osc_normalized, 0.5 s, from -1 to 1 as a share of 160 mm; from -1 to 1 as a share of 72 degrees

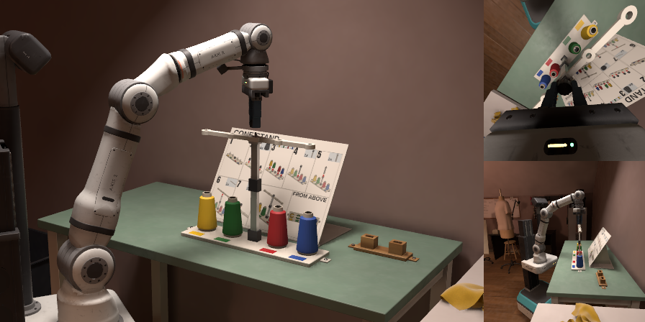R 536 67 344, 1 0 -100, 20 98 1, 27. Base. Camera -238 -1540 655, 41 89 -23, 91 -42 1

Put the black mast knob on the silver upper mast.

[0.010, 0.000, -0.083, -0.009, 0.011, 0.001, 1.00, 0.000, 0.000, 0.000]
